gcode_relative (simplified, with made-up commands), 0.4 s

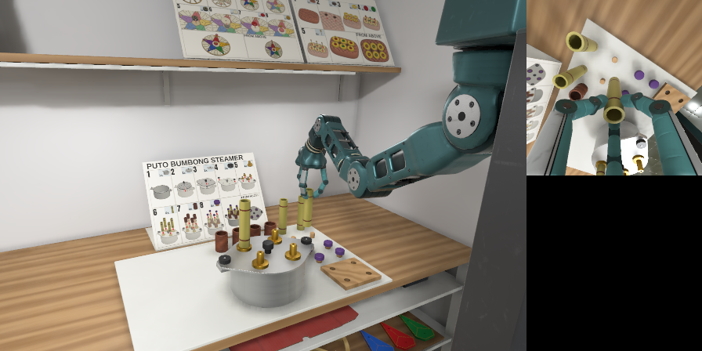R 675 150 191, 1 0 -100, -90 -44 -1, 23, tips 0 -20 152, 17 10 152, -18 11 152. Base. Camera -419 351 573, 96 -4 -28, -4 -100 2

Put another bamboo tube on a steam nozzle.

G91 G1 X-72.5 Y48.4 Z38.7 A0.1 B-0.3 C10.9 S8.4
M100 (thumb) 0.0 -1.1 0.1
M100 (index) 0.0 0.0 1.0
